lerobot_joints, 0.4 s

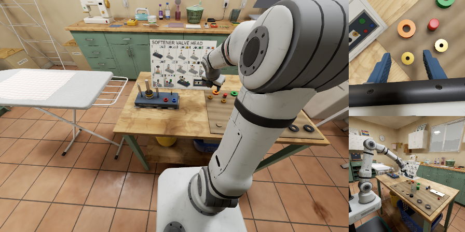R joints 5 7 115 -31 37 -120, 559 -112 100, 36 -34 -87, -68 -73 0, 54. Torso joints 321. Base. Camera 0 147 527, 63 -3 -77, -5 -100 0
{"j1.pos": 5.0, "j2.pos": 7.4, "j3.pos": 115.4, "j4.pos": -30.7, "j5.pos": 37.1, "j6.pos": -120.4, "grip.pos": 49, "t1.pos": 320.9, "forward.pos": 0.0, "left.pos": 0.0, "turn_left.pos": 0.0}

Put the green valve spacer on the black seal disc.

{"j1.pos": 14.9, "j2.pos": 14.5, "j3.pos": 108.4, "j4.pos": -31.7, "j5.pos": 36.7, "j6.pos": -120.0, "grip.pos": 49, "t1.pos": 320.9, "forward.pos": 0.0, "left.pos": 0.0, "turn_left.pos": 0.0}
